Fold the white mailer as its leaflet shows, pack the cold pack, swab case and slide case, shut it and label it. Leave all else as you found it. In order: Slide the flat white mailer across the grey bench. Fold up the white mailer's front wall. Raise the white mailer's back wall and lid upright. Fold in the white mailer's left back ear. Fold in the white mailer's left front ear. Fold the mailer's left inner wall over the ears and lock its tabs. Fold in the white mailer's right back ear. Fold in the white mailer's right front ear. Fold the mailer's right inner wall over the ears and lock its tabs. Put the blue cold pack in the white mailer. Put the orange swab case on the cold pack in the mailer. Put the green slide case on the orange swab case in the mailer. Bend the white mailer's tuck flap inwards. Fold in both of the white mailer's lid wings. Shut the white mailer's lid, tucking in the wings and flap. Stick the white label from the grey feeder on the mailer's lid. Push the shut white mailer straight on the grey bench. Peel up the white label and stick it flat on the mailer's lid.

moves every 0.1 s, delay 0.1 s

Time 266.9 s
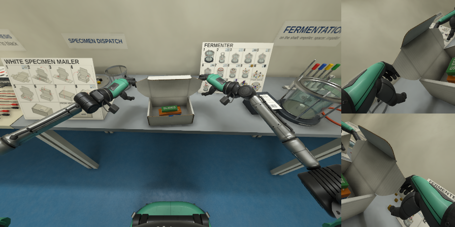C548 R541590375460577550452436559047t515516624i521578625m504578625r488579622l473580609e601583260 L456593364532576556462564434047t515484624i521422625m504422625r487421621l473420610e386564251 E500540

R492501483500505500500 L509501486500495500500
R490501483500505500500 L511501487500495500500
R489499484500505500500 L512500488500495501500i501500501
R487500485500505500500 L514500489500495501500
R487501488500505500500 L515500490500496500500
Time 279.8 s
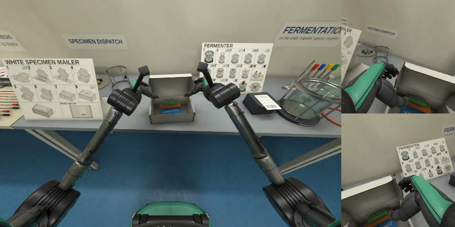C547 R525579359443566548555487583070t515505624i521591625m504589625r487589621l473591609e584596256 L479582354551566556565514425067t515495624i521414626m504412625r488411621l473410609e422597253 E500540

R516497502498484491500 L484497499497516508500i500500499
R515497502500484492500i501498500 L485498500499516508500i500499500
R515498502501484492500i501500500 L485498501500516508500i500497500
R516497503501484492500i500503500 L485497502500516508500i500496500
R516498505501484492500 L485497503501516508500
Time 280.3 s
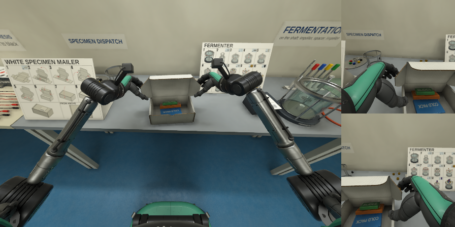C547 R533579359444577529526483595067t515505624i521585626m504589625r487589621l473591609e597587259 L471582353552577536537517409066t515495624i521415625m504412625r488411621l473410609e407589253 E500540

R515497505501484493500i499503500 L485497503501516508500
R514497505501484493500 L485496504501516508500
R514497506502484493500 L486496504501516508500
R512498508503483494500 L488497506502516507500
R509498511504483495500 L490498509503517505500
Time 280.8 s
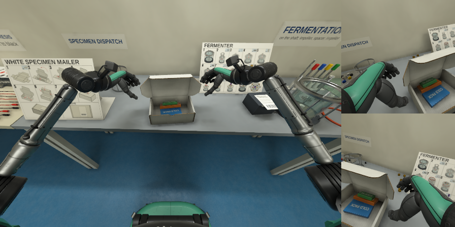C547 R542578362450585513490479597068t515505624i521588626m504589625r487589621l473591609e603579263 L461580354548585520502521402068t515495624i521412625m504412625r488411621l473410609e398580255 E500540

R507498512505483496500 L491498511504517504500
R507498513505483496500 L492498512505517504500
R506497514505483497500 L494497513505517504500
R503497514505483497500 L495497514504517504500
R498498515505483498500 L499498515505517503500
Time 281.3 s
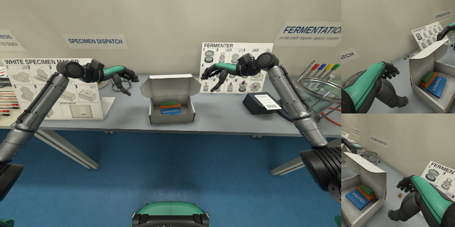C547 R546577368454588505458473587068t515505624i521588626m504589625r487589621l473591609e600573271 L457579360545588511469527409068t515495624i521412625m504412625r488411621l473410609e398575260 E500540

R495498516505483498500 L504498517505517502500
R493498516505484499500 L506498517504516502500
R493498515504485499500 L506497515504515501500
R494499512503489499500 L504498512504511501500
R496498508502493499500 L503498508503508501500
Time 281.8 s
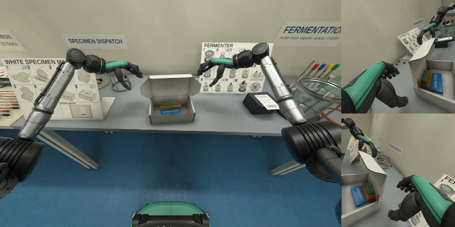C548 R544576376456590498433468567068t515505624i521588626m504589625r487589621l473591609e589565284 L458579368544590503442531425068t515495624i521412625m504412625r488411621l473410609e407571273 E500540

R498499503501496500500 L502499503
hold
hold
hold
R496499499498498500500 L504498499498502499500
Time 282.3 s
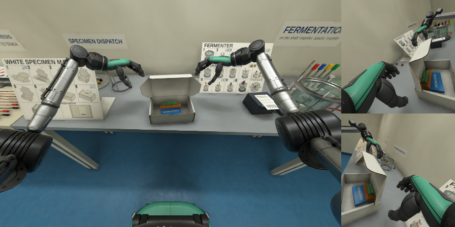C547 R543575378456590496428467561068t515505624i521588626m504589625r487589621l473591609e585561287 L459578370544590502437533430068t515495624i521412625m504412625r488411621l473410609e409569276 E500540

R490497498496495500500 L509497499495504499500
R484496497494492501500 L515496498493506498500
R480496496493491501500 L520495496493507498500
R476497495494493501500 L523496496495505499500
R474498494497496500500 L525498497497502499500
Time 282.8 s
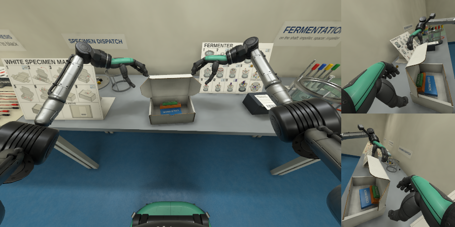C547 R536574377456588484422471556068t515505624i521588626m504589625r487589621l473591609e579555292 L465577369546588491432528433068t515495624i521412625m504412625r488411621l473410609e414566281 E500540

R475500492 L524500495
R478500490 L522501494501500500500
R481501489500500501500 L520502493e499505497
R482502489501500501500 L519502492501500500500
R483503488502500501500e506515492 L516503490503500500500
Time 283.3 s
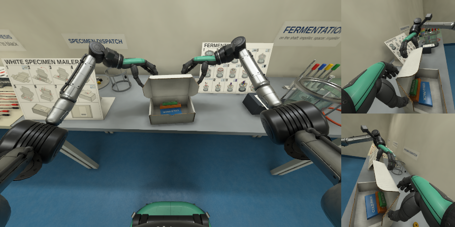C547 R524574372457588480420473554070t514504624i521588626m504589625r487589621l473591609e576559291 L477577367546588488431527433069t515496624i521412625m504412625r488411621l473410609e417568282 E500540

R486504487504500501500 L513504489505500499500
R492506485509499502500t501503501 L507506486510500499500
R498508484513498504500t502503501 L503509484514501499500t501498500
R501510482515498505500t502504501 L501511482516502499500
R502512482517498504500t502504500 L501513482517503499500t501497500
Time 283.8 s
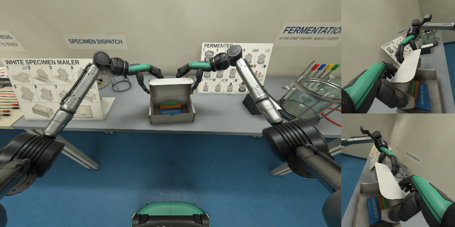C547 R518577365454589491420464548071t514503624i521588626m504589625r487589621l473591609e581571284 L483580360547588501430537439070t515496624i521411625m504412625r488411621l473410609e413575275 E500540

R502514483517497504500t502504500 L501515483518503499500
R502516484517497505500t501506500i500498500m500498500r500496500l500496500 L500516485517502498500t501497501
R503516488513500506500t500512500i500494500m500496500r500495500l500495500 L497517489513500496500
R506516493509502508500t500513500i500493500l500497500 L494516493510498493500i501502500
R508515496506503510500t500506500i500496500m500499500l499501499 L492515496507497491500
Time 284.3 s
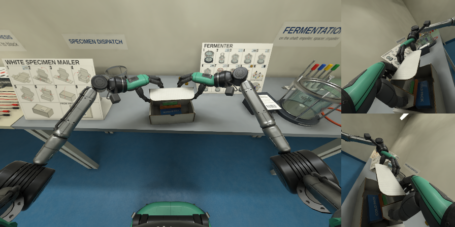C547 R519584358448584514422446532067t515506624i521588626m504588625r487587621l473587610e588585270 L483586353549584523429554455069t515495624i521410625m504412625r488411621l473410609e408586260 E500540

R509514498504504511500t499503500i500493500m500496500r500494500l499498498 L492514497505496490500
R508512499502503509500t499500500m500496500r500494500l499497498 L493510498503497492500
R506509499501502506500i501495500r500495500 L495506498502498495500
Rt500499500 L498503499t500501499i499500500
Rt501498500i500497500 L499501500
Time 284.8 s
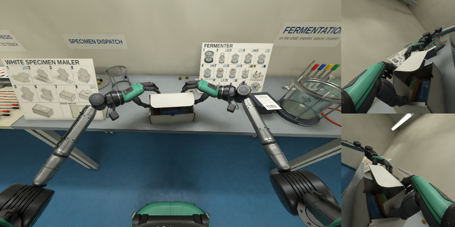C547 R523590356435572525435431531056t515513625i521585626m504582625r487579621l473579609e587592260 L480592351560572535442569458066t515493625i522412625m504412625r488411621l473410609e410593250 E500540

R500502500500500500500 L500500500500500500500
L500500500
R500501500t501499500m500501500
Ri500497500 Lt500501500
hold
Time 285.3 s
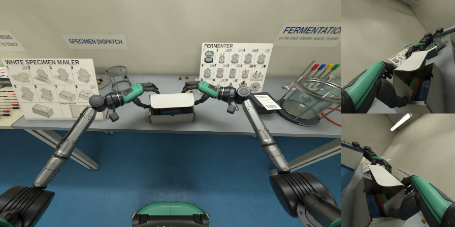C547 R523590356435571525436430531058t514511624i521585626m504582625r487578621l473580609e586593260 L480593351560572536442570458068t515494624i521412625m504412625r488411621l473410609e410593249 E500540

hold
hold
L501502500
L501504499
L502506499
L502506499
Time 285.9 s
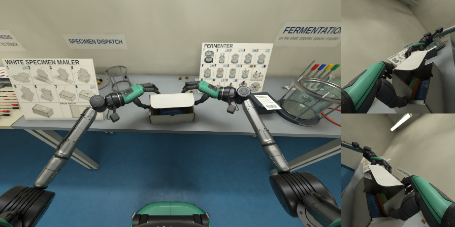C547 R523590356435572525436430531059t514510624i521585625m504583625r487578621l473580609e586593260 L480594351560572536442570458068t515495624i521411625m504412625r488411621l473410609e411593249 E500540

L502507499
Li501502501
Lt500503501
Lt500504501
L503506500i501504500
Lt500506500
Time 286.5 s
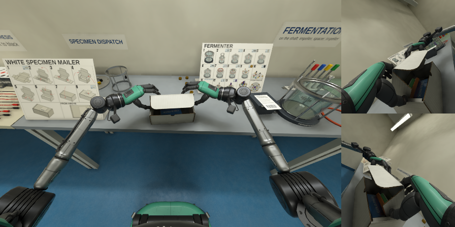C547 R523590356435572525435430531059t514509624i521584625m504583625r487578621l473580609e586593260 L480594351560572536442570457066t515492624i521410626m504412625r488411621l473410609e411594249 E500540

Ri500499500 Li501504500
Lt500507499
Rt501501500 Lt500508499i500504500
R501498500497499499500
R502496500494498497500t500499500i500501500 Lt500508500i500504500
R503494499491497495500m500502500r500502500l500502500 Lt500509500
R504492498488496494500t500498500i500503500m500503500r500503500l500503500
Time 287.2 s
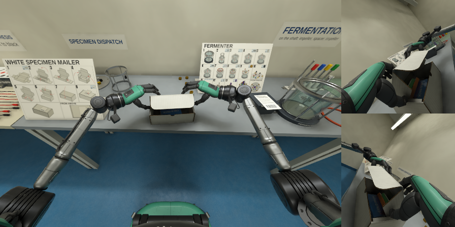C547 R524590356436574521433433533060t514508624i521584626m504583625r487578621l473580609e587591262 L480594351560572536442569457066t515492624i521411625m504412625r488411621l473410609e411594249 E500540

R506490498486496493500t500497500i500503500m500503500r500503500l500503500 Lt500510500i501504501
R506490498485497492500t501493500i500507500m500508500r500512500l500508500
R504491498485500491500t501489500i500512500m500513500r500518500l500513498
R501492499486503490500t501490500m500512500r500516500l500512497 L502507500t500511499
R499493499487505489500i500506500l500508497 Lt500509499i500501500r500501500l500501500
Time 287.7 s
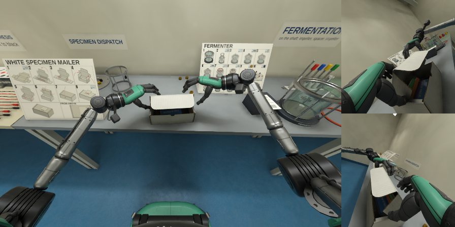C547 R526585353447585497424453544077t515500624i521593626m504592625r487591622l472591609e591582270 L480594351560572536442570457066t515493625i521412626m504412625r488411621l473410609e411594249 E500540

R498493499487506488500l500505498 L502506500t500499500i500502500m500502500r500505500l500505501
R498493500487507488500 Lt501492500i500504500m500503500
R498493500488507489500 Lt501490500i500506500m500503500
R499494499488506489500 L502505500t500496500i500504500m500501500
R498494499487506489500 Li500506500m500503500r500504500l500504500
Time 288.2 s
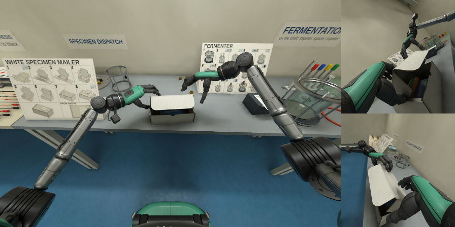C547 R526582352465592481423483561090t515494624i521599626m504599625r487599622l473598605e592574276 L481595351560572536442569457059t515487625i521411626m504414625r488416621l473414610e411594249 E500540

R497494499487507489500 L501504500t500501499i500505500
R496494498488508490500 Lt500502499i500504500m500501500
R494495498489511494500 L501505500t500503500
R491497498491514498500 L501505500t500504500i500503500
R490498498492516500500e502500500 L501506500t500505500
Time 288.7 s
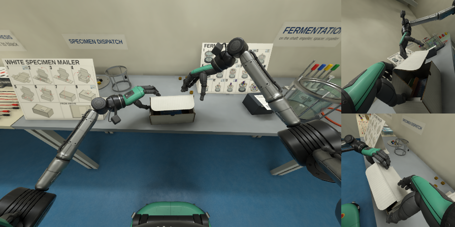C547 R525579350477590464433512573090t515494624i521599626m504599625r487599622l473598605e589567283 L481596351560571536442570458057t515486624i521411625m504416625r488420621l473418610e411594248 E500540

R489498498493517500500
R488498498493517501500
R485498498494516501500 L502506500
R480501498497515501500
R476504498500513501500
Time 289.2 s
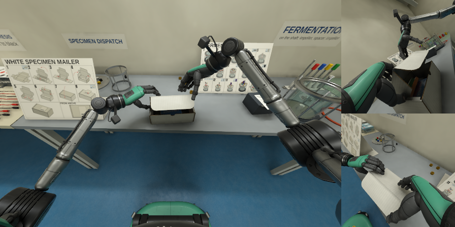C547 R518577349464585461458523588090t515494624i521599626m504599625r487599622l473598605e589567283 L480595351560571536442570458057t515485624i521411625m504416625r488420621l473418610e411594248 E500540

R480507499501509501500
R487509500501505501500 L502507500
R494507500
hold
R500500501 Lt499507501
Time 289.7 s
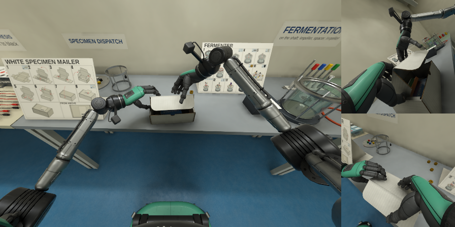C547 R509580348458585468471521593090t515494624i521599626m504599625r487599622l473598605e587571282 L480596351560571536442570458056t515485624i521410625m504416625r488420621l473418610e411594248 E500540

hold
hold
hold
R500501502
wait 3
R501504499508500502500t500505500i500496500m500495500r500495500l500496502
R501507498515499504500t500511500i500491500m500489500r500489500l500491504
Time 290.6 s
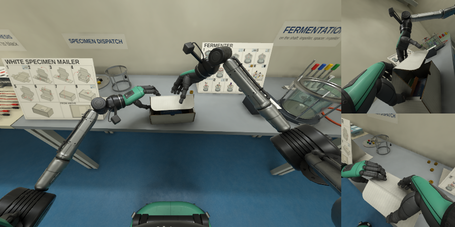C547 R509580348458585468471521593090t515494624i521599626m504599625r487599622l473598605e586571282 L480596351560571536442570458056t515484624i521410625m504416625r488420621l473418610e411594248 E500540

R502508498516498504500t500512500i500490499m500488500r500488500l500489503
R501507499515498504500t500511500i500491499m500488500r500488500l500489502
R500507500514498504500t500511500i500489500m500488500r500488500l500495500
R501507501513498505500t500506500i500496500m500499500r500499500l499498500
R501508501513497505500t500505500r500499500
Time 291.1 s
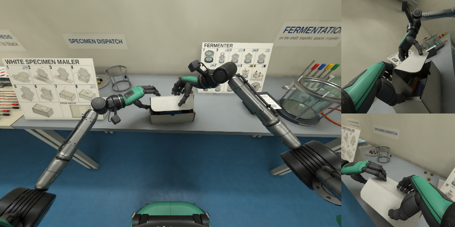C547 R509584348452587491468492594060t516509625i521584625m504583625r487583622l473584609e593578273 L480596351560571536442570458055t515484624i521411625m504416625r488420621l473418610e411594248 E500540

R501508502513497505500t499508500i500497500m500499500r500499500l500497500
R501508502513496506500r500499500l500495500 Lt500508500
R501508503513495506500i500496500m500496500r500499500
R500507503510495505500t499506499i500496500m500496500r500499500l500495500
R500505502505498503500i500496500m500496500l500496500
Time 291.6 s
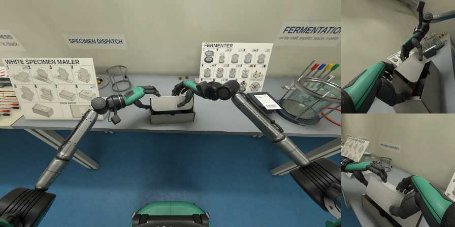C547 R509587349443582508463466586049t516516625i521579625m504581625r487582622l472580609e598583263 L480596351560572536442570458055t515484624i521412625m504416625r488420621l473418610e411594249 E500540

Rt499506499i500496500m500496500l500496500
R500502502t499505499i500496499m500496499r500499500l500497500
R500501501t499506499m500496499 L501507501
Ri500497500r500499500l500498500
R500502501501499500500r500499500
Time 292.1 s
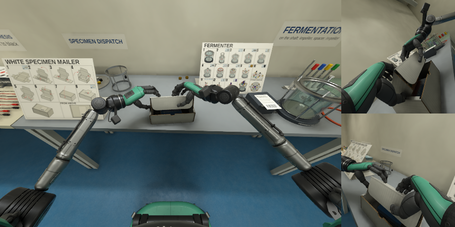C547 R509587349441580511463461584043t516519624i521576625m504578625r487580622l473574609e598584262 L480596351560572536442570458054t515484624i521412625m504416625r488420621l473418610e411594248 E500540

R500505501504497502500t500504500 L502506501
R500508500506495504500t500502500i500498500
R501509500507494504500t499501500i500499500 L502507501
R501510500506494503500t499501500i501500500m500498500 Lt500506501i500503500m500501500r500497500l500498500
R500512497502495500500t498500500m500499500 Lt500513501i500497500m500496500r500492500l500491499
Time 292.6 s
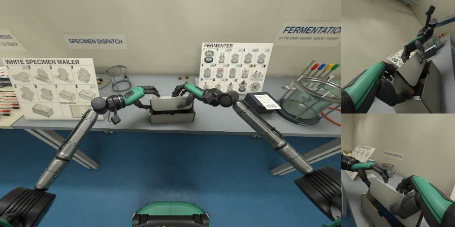C547 R509589349436576513459452578042t517519624i521575625m504576625r487580622l472573609e599585259 L480596351560572536442570458053t515483624i521414625m504416625r488420621l473418610e411594249 E500540

R500512495498497497500 Lt500516500m500495500r500492500
R500509496496498496500t498500500 Lt500519500
Lt500521499
R499504500498500499500i499500500 Lt500522499
Lt500523499
